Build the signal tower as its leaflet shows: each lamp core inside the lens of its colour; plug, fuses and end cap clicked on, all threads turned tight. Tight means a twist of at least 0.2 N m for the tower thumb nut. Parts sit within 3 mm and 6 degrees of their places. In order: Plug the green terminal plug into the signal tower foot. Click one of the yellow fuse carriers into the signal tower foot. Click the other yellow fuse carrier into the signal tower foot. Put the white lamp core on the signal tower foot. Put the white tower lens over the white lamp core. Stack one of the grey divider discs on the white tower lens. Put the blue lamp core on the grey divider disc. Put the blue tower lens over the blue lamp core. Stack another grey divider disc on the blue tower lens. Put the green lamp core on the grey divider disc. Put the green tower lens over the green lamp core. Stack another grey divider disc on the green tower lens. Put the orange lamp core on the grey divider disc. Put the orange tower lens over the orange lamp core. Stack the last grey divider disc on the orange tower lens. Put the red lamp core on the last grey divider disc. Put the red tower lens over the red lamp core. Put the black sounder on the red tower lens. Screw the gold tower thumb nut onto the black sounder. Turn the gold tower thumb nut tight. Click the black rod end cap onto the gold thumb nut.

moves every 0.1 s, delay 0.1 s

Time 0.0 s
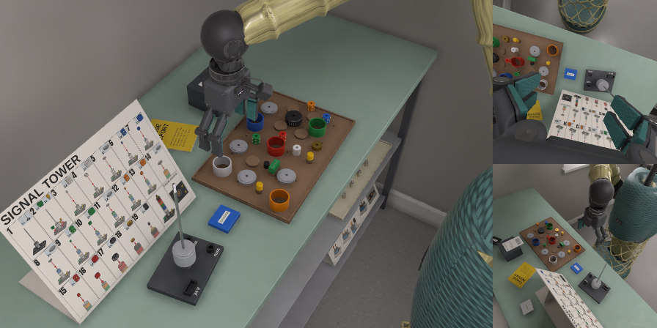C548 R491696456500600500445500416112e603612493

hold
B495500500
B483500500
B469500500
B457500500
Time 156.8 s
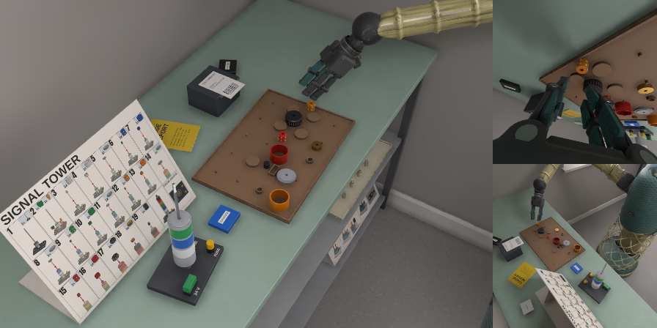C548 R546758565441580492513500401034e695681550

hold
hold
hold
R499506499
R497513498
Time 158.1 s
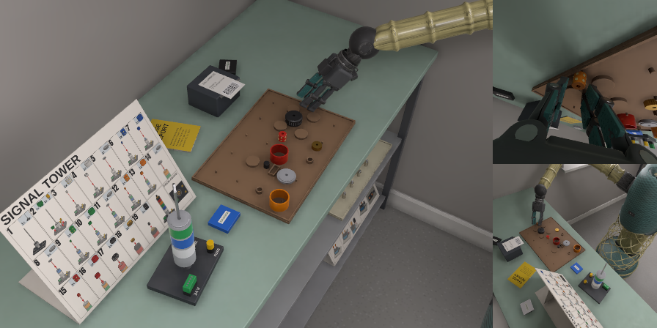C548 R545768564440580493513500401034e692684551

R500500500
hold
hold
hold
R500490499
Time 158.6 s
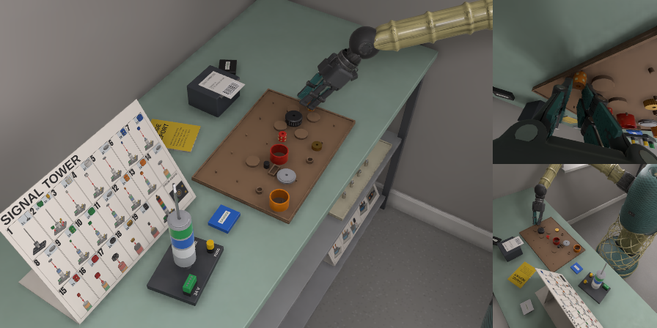C548 R545768564440580492513500401020e692684551

R499480499
R498469497
R497463494e503487495
R491466484500502499500e497483494
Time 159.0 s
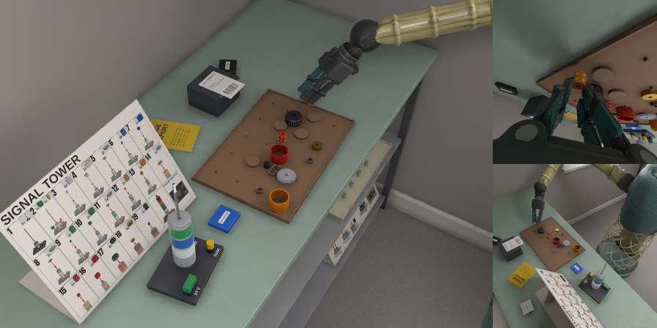C548 R545759564440580493512500401020e694679549

R485472474500504499500
R478476465500505500500
R475476459500506500500
R474476457500506500500e472460480
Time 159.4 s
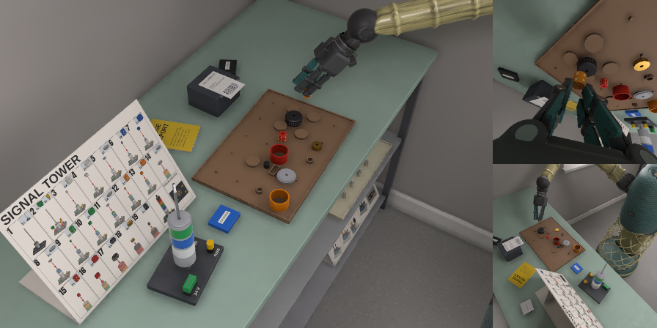C548 R537747552440580496506500400020e686666544

R474476456500506500500e471461478
R474476456500506500500e469460475
R475476456500506500500e468460471
R474476457500506500500e468461468
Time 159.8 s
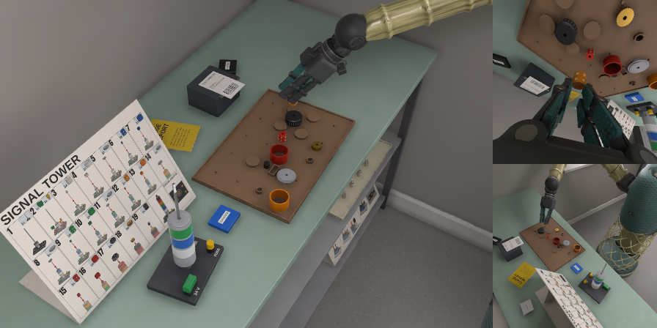C548 R526736533440580502497500400020e672648533

R474477457500506500500e468463466
R474476457500506500500e468464463
R475477457499506500500e469467462
R475476456499506500500e470470460
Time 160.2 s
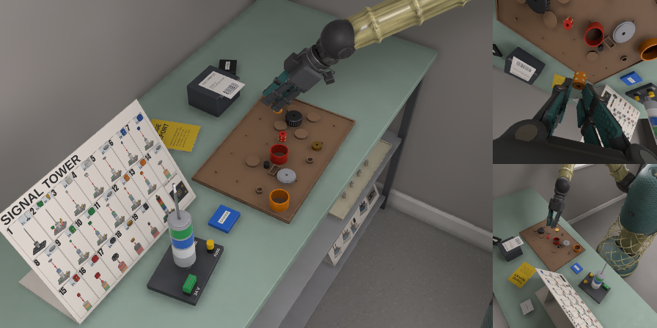C548 R515726515440580508487500401020e658632517

R475477457500506500500e471473460
R474477457500506500500e472476459
R474476457500506500500e473479459
R474477457500506500500e474482459
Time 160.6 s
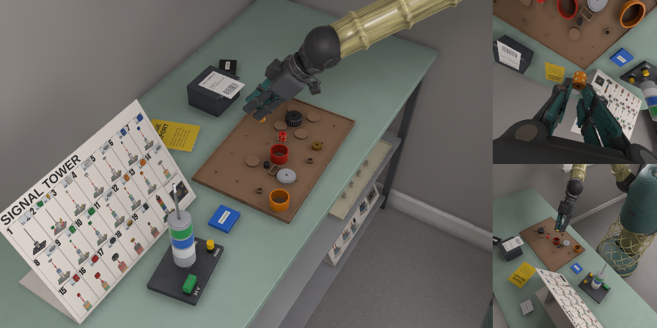C548 R503716496441580513478500403020e646622499

R475476457500506500500e475484459
R475476457500506500500e475486459
R475476457500506501500e475489460
R474477458500506501500e476492461
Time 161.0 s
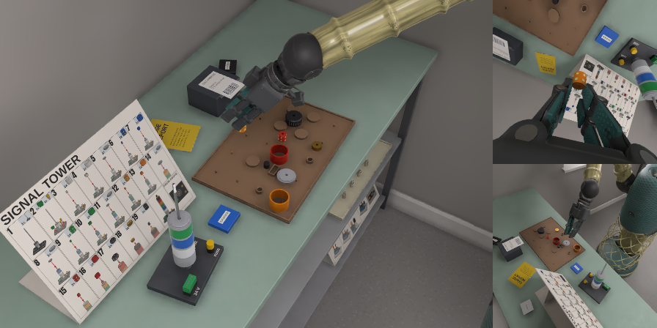C548 R492705478443580519468500405020e635616481

R474477458500506500500e476494461
R475477458500507500500e476496461
R475477457501506500500e476498461
R475476457501506500500e476500461
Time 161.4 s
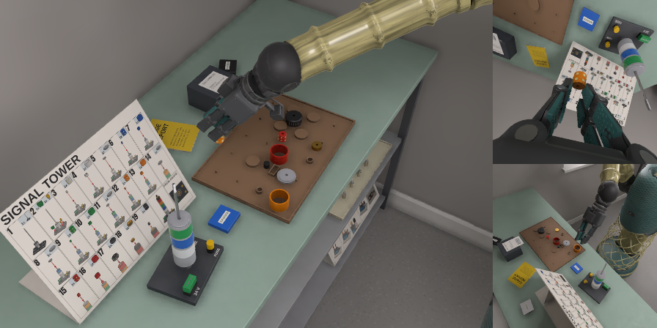C548 R481695459445580524459500409020e624614464

R474476457500506501500
R475478459500506501500
R476479460500506500500
R479485465500505500500e477509470
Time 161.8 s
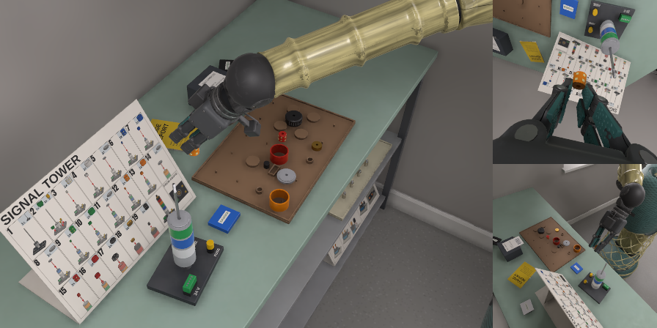C548 R470685441448580530451500413020e614616447

R482494471500504501500e481510477
R489507483500503501500e487507484
R495515492
R499511498
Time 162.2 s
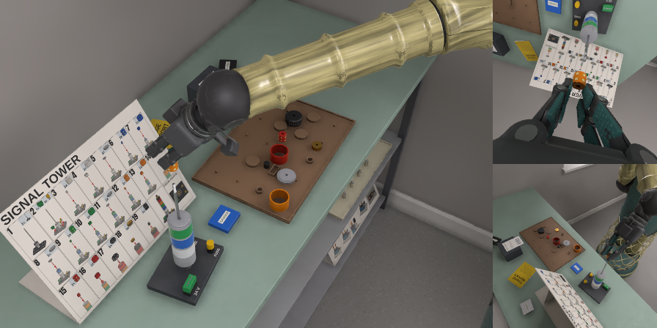C548 R463684430449580533446500416020e607619440

hold
hold
hold
R500507500
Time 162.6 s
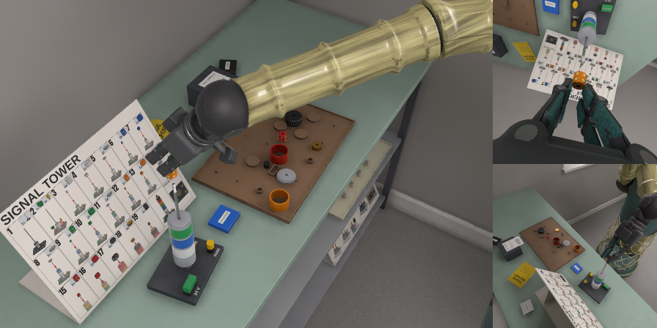C548 R463686430449580533446500416020e607619440

R501514500501500499500
R501516500
R501513499
R501511500
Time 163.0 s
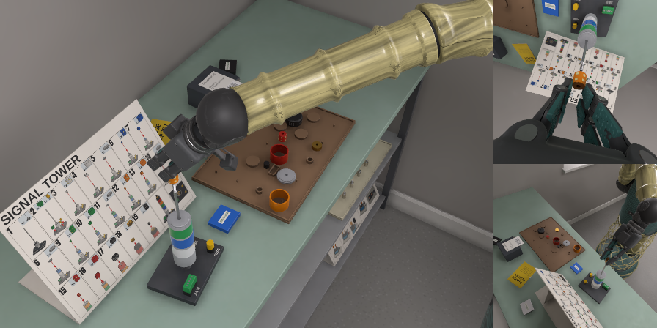C548 R463692430450580533446501416020e606620438

R500508500
R500505500
hold
hold
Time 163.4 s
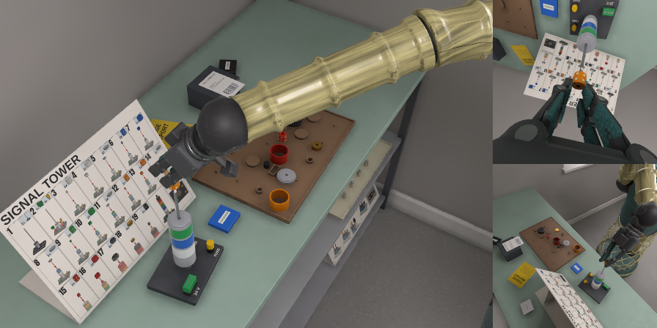C548 R463695430450580533446501416020e606620438

hold
R500510499
R500522499
R500536500e491506497
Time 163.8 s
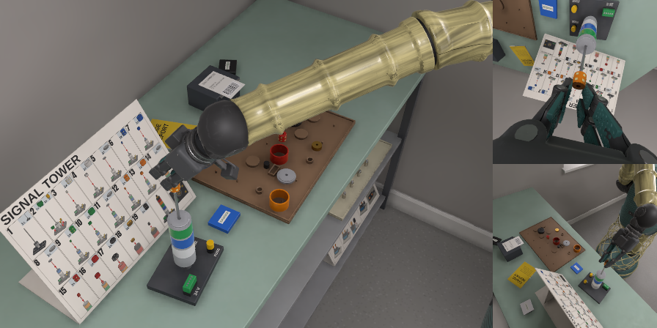C548 R463699430450580533446501416020e605620437

R500543500e489509499
R500542500e487511507
R500534500e488511509
R501523500e492507504
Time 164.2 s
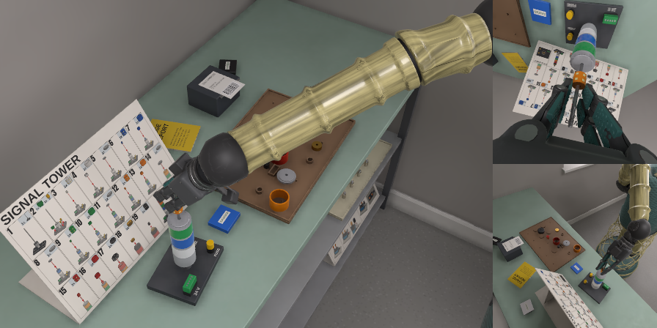C548 R463716430450580533446501416020e600625439

R501514499e495504500
R501506499
hold
R500500500
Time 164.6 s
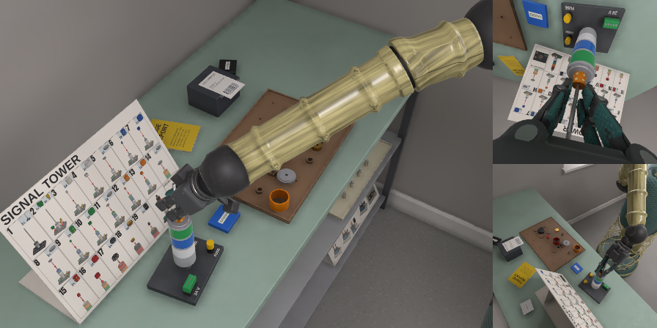C548 R463720430450580533446501416020e599626439

hold
R500500500500500500513
hold
hold
hold
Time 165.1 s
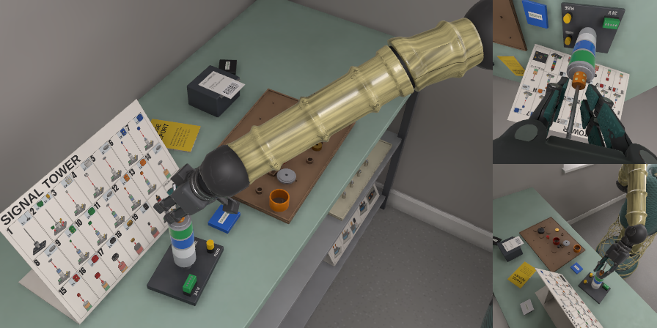C548 R463720430450580533446501416033e599626439

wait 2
R508495495
R516490489
R524485484
R528485483e522482494
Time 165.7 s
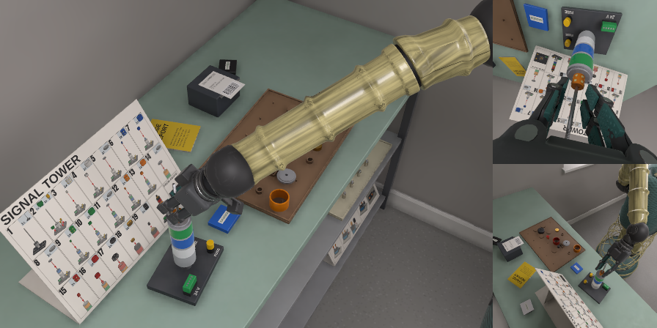C548 R468718427449580533446501416033e604621436

R526492491500497499500
R522501500500493499504
R522509510500488500500
R525514515500485500504
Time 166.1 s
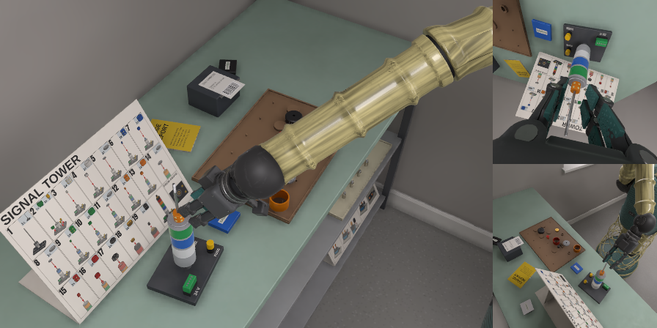C548 R479716425447580530452501412037e613615440

R528517518499483500500e521494541
R529519520499482500503e520497547
R529519521500481499500e520500549
R528519520500481499503e519504551
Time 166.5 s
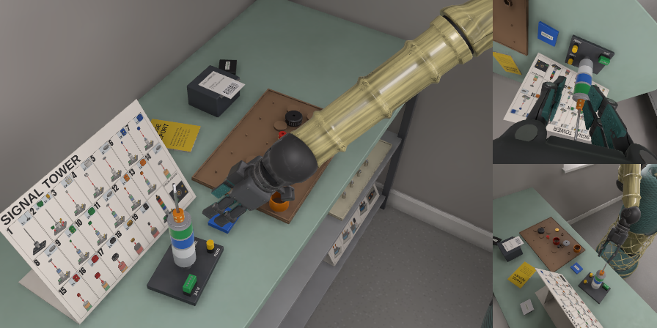C548 R491723433441579515477501403043e622613458

R527519520499481500500e518510556
R525519523499481500503e518516563
R523518526500481500500e518525571
R521518527500482500503e518535578
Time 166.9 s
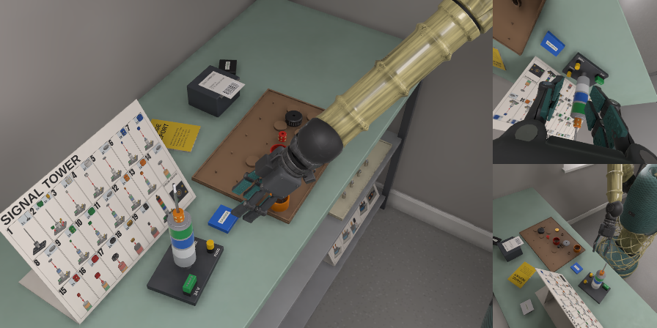C548 R502732442440580497506501400050e630619484

R519519528499482500500e519546582
R517519530499481499503
R515519532500481499500
R514518533500482500503
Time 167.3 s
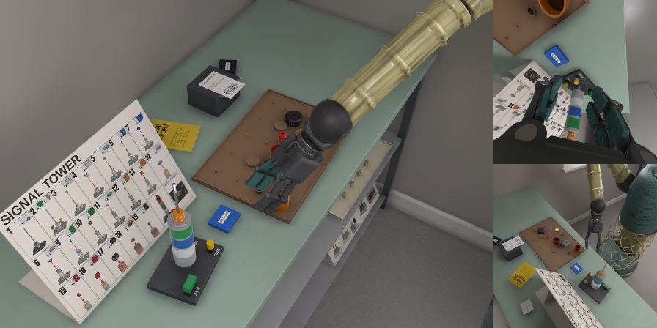C548 R511740454443580480534500406056e639642518

R514518532500481500500
R514519531500481500500e523569553
R512521530499483500500
R510523525499486500500
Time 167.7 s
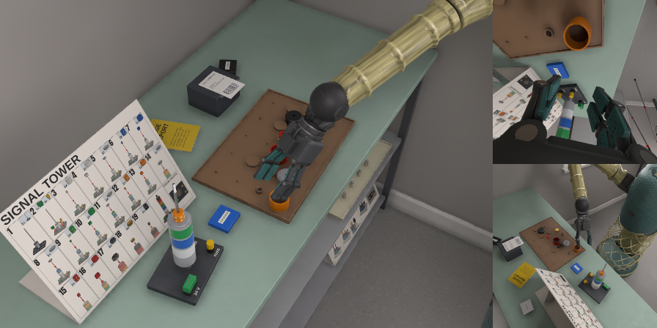C548 R517749468451580465558500419059e649670540

R506522514500491500500
R503520505500496500503
R501512500500499500503
R500504500
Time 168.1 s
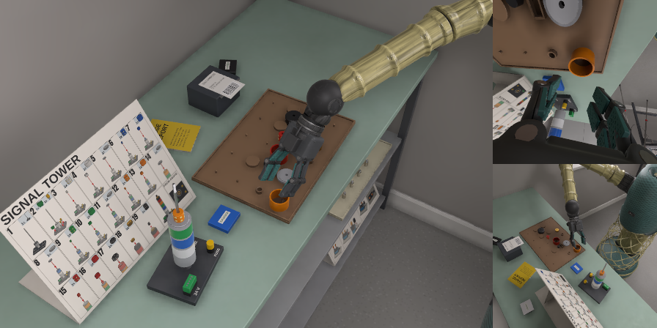C548 R519758474456580459567499426062e651678545

hold
hold
hold
hold
R500507499
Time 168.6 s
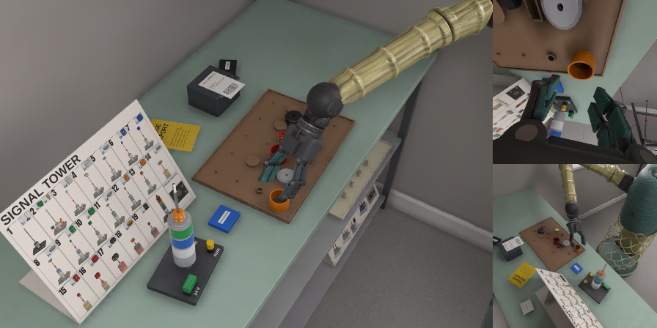C548 R519758474456580459567500426062e650678545

R500514499
R499519499
R499520499e495509502
R500517499e496508502
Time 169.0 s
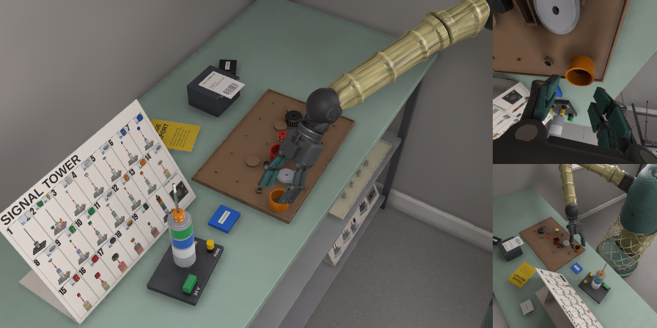C548 R519764474456580459567499426062e648681545

R500511500e498505501
R500505500
hold
R500499499501500500477
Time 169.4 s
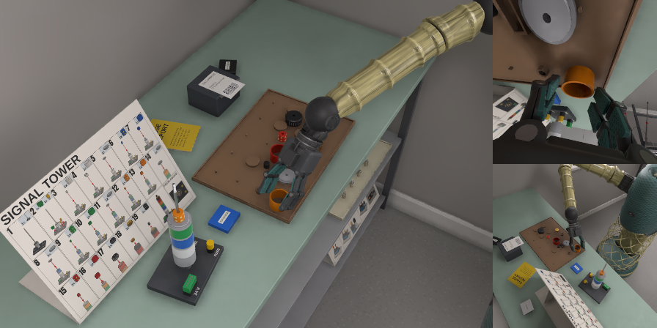C548 R519769474456580459567499426062e648682545

hold
hold
R500500500
hold
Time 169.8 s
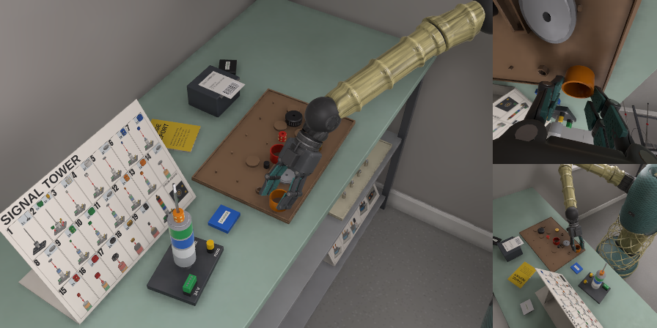C548 R519769474456580460567500426049e647682545

hold
hold
R500491500
R500480500
R500469498
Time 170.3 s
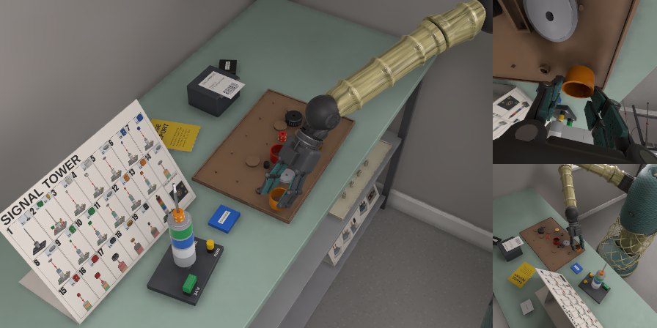C548 R519765474455580460567500426049e649680545

R497463496500502500500e506485496
R491462492500506500500
R485464488500511500500
R479464483500515500500
